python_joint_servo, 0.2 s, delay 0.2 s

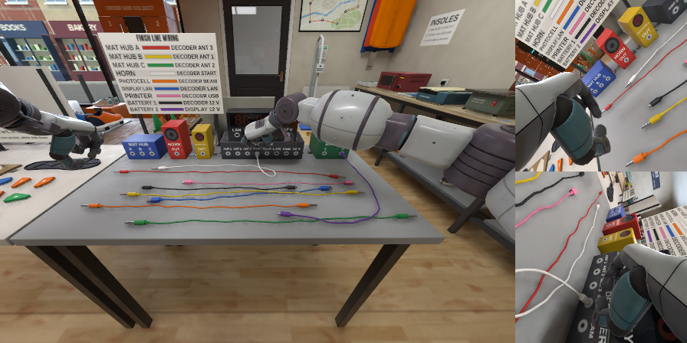R joints 127 31 -88 82 87 -42 -42, 953 2 80, 57 -3 -82, 11 99 4, 6, tips 24 39 133, 27 77 135, 9 54 93. L joints 146 83 -95 117 63 -74 32, 700 497 149, 10 26 -96, -100 1 -10, 5, tips 24 -40 133, 26 -77 135, 9 -54 93. Torso joints 278. Base. Head 0 33. Camera 267 0 397, 84 0 -55, 0 -100 0
right.servo_j([2.225, 0.547, -1.529, 1.435, 1.521, -0.738, -0.741])
right.gripper.move(0.006)
right.move_thumb(0.024, 0.039, 0.133)
right.move_index(0.027, 0.077, 0.135)
right.move_middle(0.009, 0.054, 0.093)
left.servo_j([2.544, 1.443, -1.661, 2.051, 1.100, -1.288, 0.565])
left.gripper.move(0.005)
left.move_thumb(0.024, -0.040, 0.133)
left.move_index(0.026, -0.077, 0.135)
left.move_middle(0.009, -0.054, 0.093)
torso.move(0.278)
base.move(0.000, 0.000, 0.000)
head.move(0.000, 0.577)

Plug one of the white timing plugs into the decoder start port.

right.servo_j([2.239, 0.547, -1.514, 1.433, 1.549, -0.777, -0.694])
right.move_middle(0.009, 0.054, 0.092)
left.gripper.move(0.006)
left.move_thumb(0.024, -0.039, 0.133)
left.move_index(0.027, -0.077, 0.136)
